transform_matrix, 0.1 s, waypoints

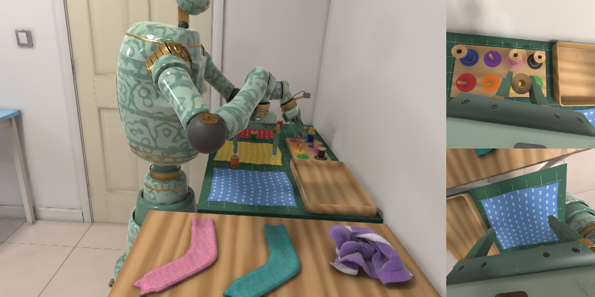R 341 -250 163, 1 0 -100, -100 0 -1, 110. L 574 137 108, 56 -9 -82, -17 -99 0, 33. Base. Camera 270 -1186 521, -3 93 -36, 100 5 4
right matrix: 0.003 -1.000 0.006 0.341 -1.000 -0.003 0.002 -0.250 -0.002 -0.006 -1.000 0.163; gripper: 0.110
left matrix: 0.809 -0.167 0.563 0.574 -0.138 -0.986 -0.095 0.137 0.571 -0.001 -0.821 0.108; gripper: 0.033
base: 0.000 0.000 0.000

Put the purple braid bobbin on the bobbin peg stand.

right matrix: 0.000 -1.000 0.001 0.341 -1.000 0.000 0.007 -0.250 -0.007 -0.001 -1.000 0.164
left matrix: 0.815 -0.086 0.574 0.631 -0.071 -0.996 -0.049 0.189 0.576 -0.001 -0.818 0.108; gripper: 0.030
base: 0.001 0.000 0.000
